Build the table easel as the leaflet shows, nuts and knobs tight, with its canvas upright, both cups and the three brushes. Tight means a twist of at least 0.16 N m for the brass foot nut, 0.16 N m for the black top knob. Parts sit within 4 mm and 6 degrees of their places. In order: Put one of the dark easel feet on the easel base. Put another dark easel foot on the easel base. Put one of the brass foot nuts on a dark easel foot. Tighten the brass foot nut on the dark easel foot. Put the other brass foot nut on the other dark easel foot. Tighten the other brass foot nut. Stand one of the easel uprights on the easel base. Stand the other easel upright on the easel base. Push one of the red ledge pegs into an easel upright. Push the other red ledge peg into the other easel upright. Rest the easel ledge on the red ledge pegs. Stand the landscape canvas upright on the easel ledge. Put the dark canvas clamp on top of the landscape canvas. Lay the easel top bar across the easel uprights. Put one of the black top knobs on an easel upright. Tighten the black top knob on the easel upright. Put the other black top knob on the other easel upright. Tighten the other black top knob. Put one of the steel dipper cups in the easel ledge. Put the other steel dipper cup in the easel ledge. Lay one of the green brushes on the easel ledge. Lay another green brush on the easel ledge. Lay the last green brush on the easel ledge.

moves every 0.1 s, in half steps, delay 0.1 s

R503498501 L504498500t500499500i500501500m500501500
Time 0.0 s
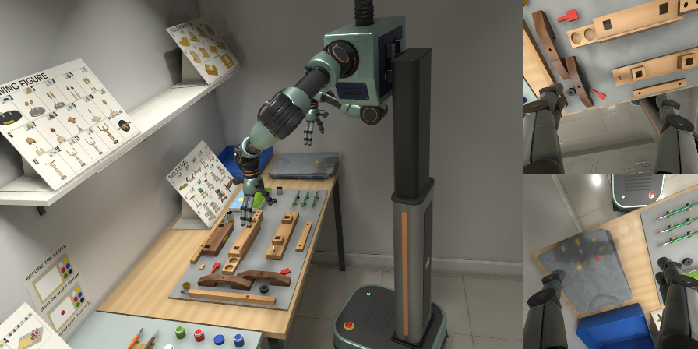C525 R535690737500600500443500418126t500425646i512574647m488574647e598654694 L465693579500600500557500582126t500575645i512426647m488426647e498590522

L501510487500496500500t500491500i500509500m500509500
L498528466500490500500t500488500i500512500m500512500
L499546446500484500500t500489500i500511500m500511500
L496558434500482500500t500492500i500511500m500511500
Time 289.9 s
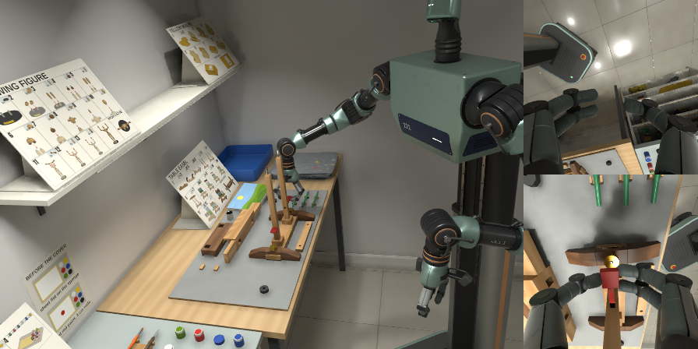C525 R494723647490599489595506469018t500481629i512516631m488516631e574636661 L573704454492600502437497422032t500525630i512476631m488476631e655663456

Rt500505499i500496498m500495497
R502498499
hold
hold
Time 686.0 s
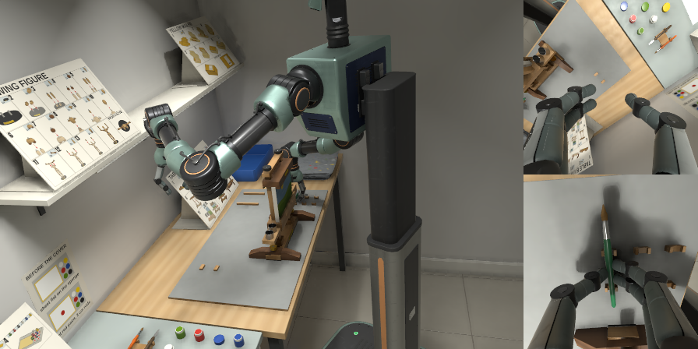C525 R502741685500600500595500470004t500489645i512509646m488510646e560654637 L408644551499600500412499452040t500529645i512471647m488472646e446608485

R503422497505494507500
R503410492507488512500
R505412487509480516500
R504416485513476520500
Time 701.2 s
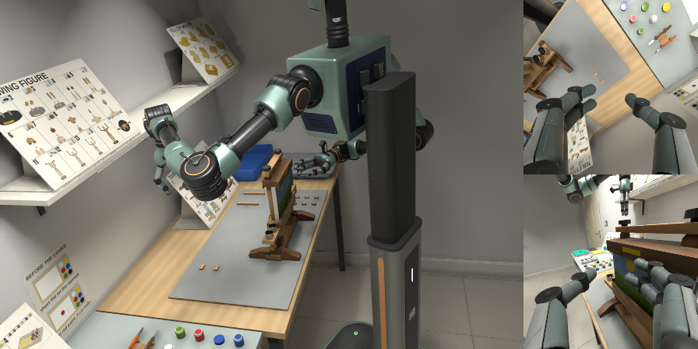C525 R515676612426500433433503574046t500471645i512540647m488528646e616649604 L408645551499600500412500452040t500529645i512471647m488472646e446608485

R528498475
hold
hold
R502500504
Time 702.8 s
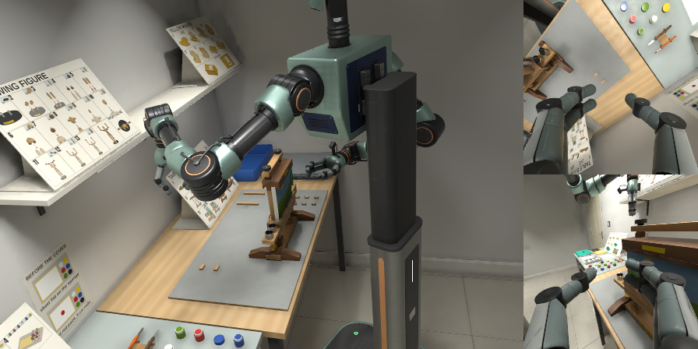C525 R521676607426500433433503574040t500471645i512529647m488528646e622645600 L408644551499600500412499452040t500529645i512471647m488472646e446608485

done
